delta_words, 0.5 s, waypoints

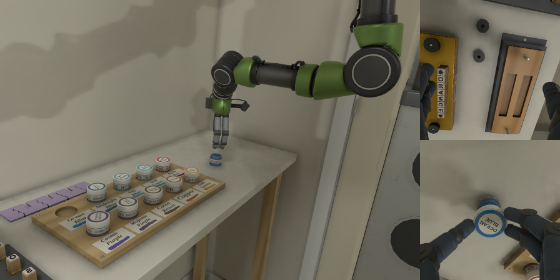R 49 300 912, 1 100 -2, 13 -2 -99, 34, tips 0 -27 145, 12 25 146, -12 24 146. L -459 260 158, 10 99 3, 86 -7 -50, 126, tips 0 75 145, 12 -74 147, -12 -74 147. Base. Camera 378, 3 31 95, 100 -8 0

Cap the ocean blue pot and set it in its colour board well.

R left 1 down 38 tipaway 0 close 15t500510498i500491498m500491498 L right 0 B500500500
